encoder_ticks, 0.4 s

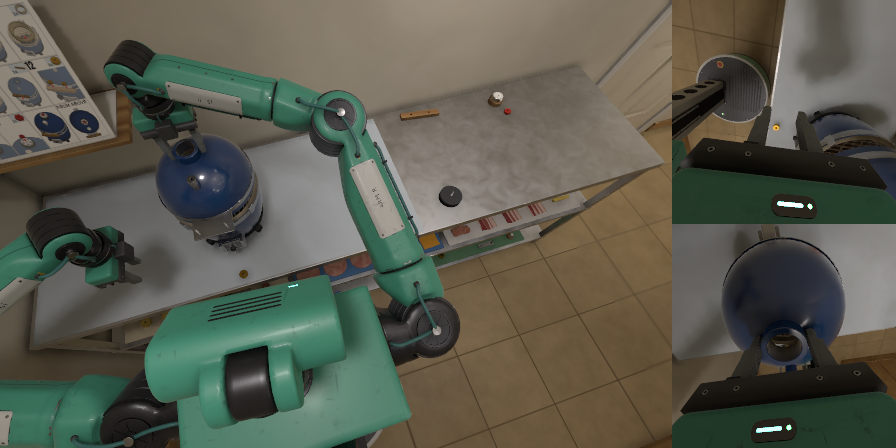R joints 112 -5 -88 59 -67 102 -113, 593 130 344, -7 0 -100, 0 -100 0, 60. L joints 123 73 -99 136 -67 99 -26, 371 310 251, 0 0 -100, 100 1 0, 35. Torso joints 578. Base. Camera 45 -76 940, 40 -11 -91, -29 -96 -1
3325,1994,1043,2723,1287,3212,764,60,3445,2875,922,3592,1281,3173,1754,35,578,0,0,2048

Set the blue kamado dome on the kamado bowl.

3324,1996,1045,2728,1288,3212,767,50,3445,2876,922,3594,1281,3172,1756,35,578,0,0,2048
